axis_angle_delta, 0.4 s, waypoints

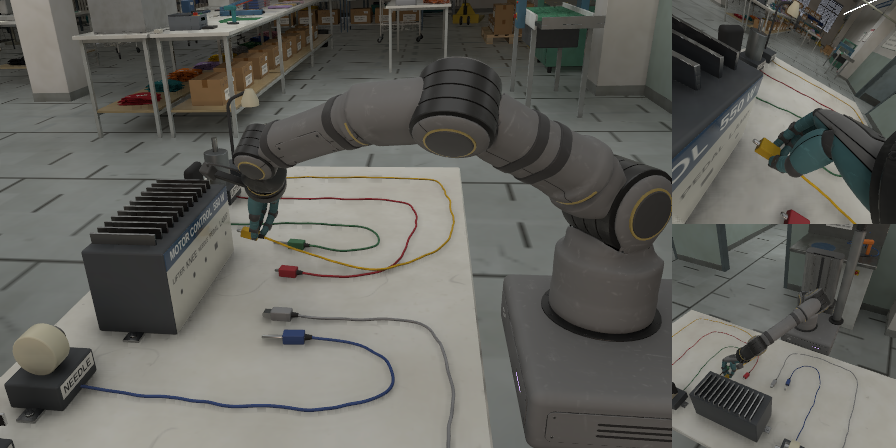R 579 -169 59, 30 -5 -95, -16 -99 0, 9, tips 12 27 104, 18 51 106, 3 47 104. Base. Camera 296 739 477, 15 -90 -40, -99 -14 -4

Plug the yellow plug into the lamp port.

position: 0.2 0.0 0.1; rotation: 0.00 1.00 0.09 5.9; gripper: 0.0; thumb: 0.3 1.7 -0.5; index: -0.1 -1.2 -0.4; middle: 0.0 -0.2 0.0
base: 0.0 0.0 0.0
